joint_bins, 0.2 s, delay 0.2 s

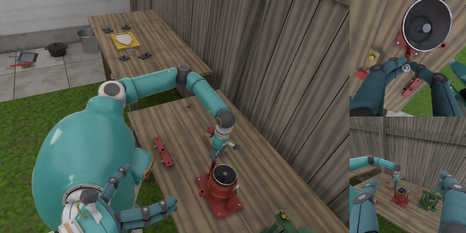R joints 26 76 90 143 -54 83 -63, 185 -252 1336, 77 63 -10, 64 -74 21, 126, tips 0 -75 146, 12 74 147, -12 74 147. L joints 96 49 -75 97 -89 88 -64, 478 106 947, 1 4 -100, -67 -74 -4, 7, tips 0 13 146, 12 -10 147, -12 -13 147. Torso joints 469. Base. Camera 205 -512 1794, 9 71 -70, 100 -8 5

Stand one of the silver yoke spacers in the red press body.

128 128 128 128 128 128 128 255 128 128 128 128 128 128 128 128 128 126 127 127 128 126 126 128 0 128 128 128 128 128 128 128 128 128 128 128 128 128
